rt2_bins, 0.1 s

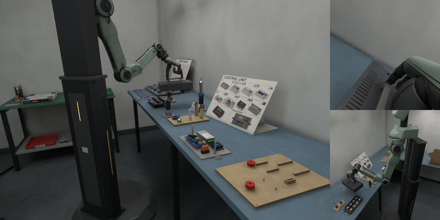R 556 -223 1038, 2 -2 -100, 59 -81 2, 65, tips 20 -1 149, 20 112 151, 8 54 76, -13 52 67. Base. Camera -930 -960 1255, 84 47 -27, 48 -88 -5

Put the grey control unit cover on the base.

0 111 135 135 129 128 122 146 128 128 128 128 128 128 128 128 128 128 128 128 128 128 128
